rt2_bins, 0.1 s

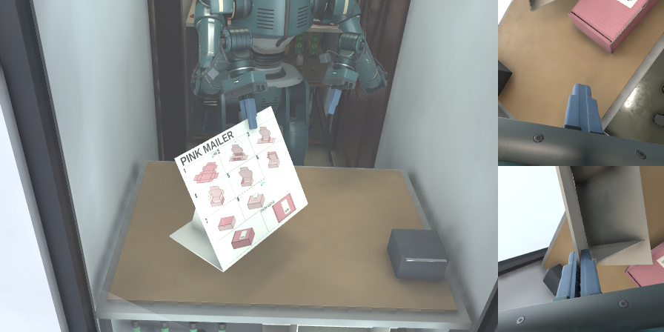R 640 -266 1143, 58 3 -82, -72 -46 -52, 3. L 451 47 1048, 41 -40 -82, -91 -10 -41, 0. Base. Camera 1666 -609 1769, -78 26 -57, 29 96 4

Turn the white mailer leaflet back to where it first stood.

0 129 135 128 128 128 115 254 128 128 128 128 128 128 255 128 128 128
